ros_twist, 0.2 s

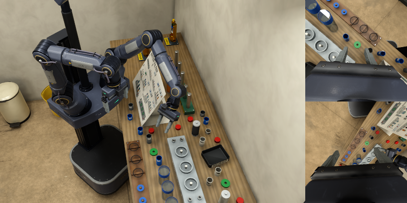R 425 -133 434, 0 0 -100, 0 100 0, 110. L 565 37 190, -2 -54 -84, -100 4 0, 52. Base. Camera 1163 -708 1416, -45 51 -73, 76 65 -2

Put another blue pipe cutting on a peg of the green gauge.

right_twist: {linear: {x: 0.000, y: 0.000, z: 0.000}, angular: {x: 0.00, y: 0.00, z: 0.00}}
right_gripper: {position: 0.110}
left_twist: {linear: {x: 0.096, y: -0.160, z: -0.150}, angular: {x: 0.00, y: 0.03, z: -0.23}}
left_gripper: {position: 0.052}
cmd_vel: {linear: {x: 0.000, y: 0.000}, angular: {z: 0.00}}
